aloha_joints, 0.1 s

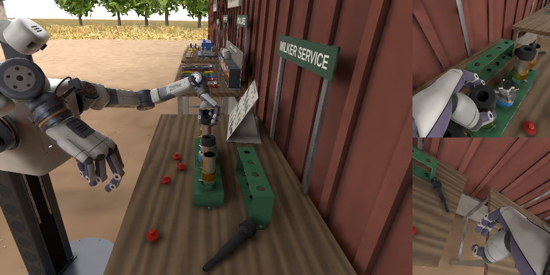R joints 127 68 -97 113 -93 84 -135, 500 -307 336, -1 -1 -100, 100 0 -1, 24, tips 15 27 124, 24 66 125, 6 67 125, -10 40 66, -21 39 59. L joints 45 63 -20 84 99 -78 3, 564 386 198, -12 -51 -85, -97 26 -2, 40, tips 22 -17 124, 27 -73 125, 5 -70 123, -10 -43 56, -22 -42 51. Torso joints 590. Base. Camera 797 -680 641, -20 88 -43, 97 22 1
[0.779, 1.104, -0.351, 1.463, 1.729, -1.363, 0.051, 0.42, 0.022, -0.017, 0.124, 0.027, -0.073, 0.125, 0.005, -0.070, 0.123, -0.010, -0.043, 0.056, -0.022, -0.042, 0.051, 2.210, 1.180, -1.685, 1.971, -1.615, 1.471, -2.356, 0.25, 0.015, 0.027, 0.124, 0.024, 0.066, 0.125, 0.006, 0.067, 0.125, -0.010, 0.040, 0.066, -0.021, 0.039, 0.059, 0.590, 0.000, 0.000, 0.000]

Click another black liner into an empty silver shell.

[0.784, 1.097, -0.365, 1.456, 1.716, -1.372, 0.056, 0.26, 0.022, -0.071, 0.098, 0.021, -0.046, 0.116, 0.005, -0.047, 0.114, -0.010, -0.043, 0.056, -0.021, -0.042, 0.051, 2.208, 1.171, -1.686, 1.963, -1.616, 1.471, -2.355, 0.25, 0.014, 0.027, 0.124, 0.024, 0.067, 0.126, 0.006, 0.067, 0.125, -0.010, 0.040, 0.066, -0.021, 0.039, 0.059, 0.589, 0.000, 0.000, 0.000]
